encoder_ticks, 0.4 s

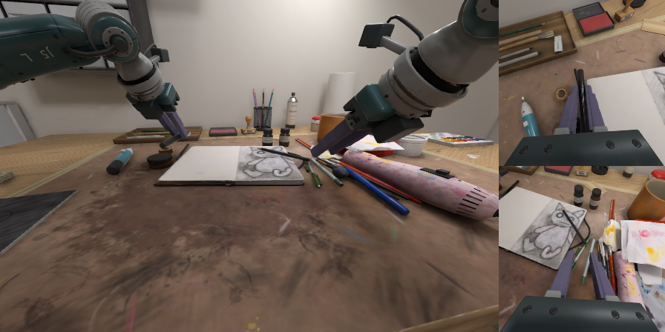R joints 74 1 -70 58 -114 52 -1, 506 108 59, 43 56 -70, 80 -60 1, 30. L joints 24 65 -11 102 -140 80 46, 423 454 59, 55 34 -76, 52 -85 -1, 13. Torso joints 389. Head 35 24. Camera 175 53 159, 75 53 -41, 58 -82 0
2889,2063,1253,2705,752,2638,2033,30,2320,2788,1918,3210,459,2958,2566,13,389,2449,2322

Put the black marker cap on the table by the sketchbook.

2890,2117,1277,2789,853,2700,1901,30,2120,2887,2065,3357,618,2862,2478,0,390,2449,2323
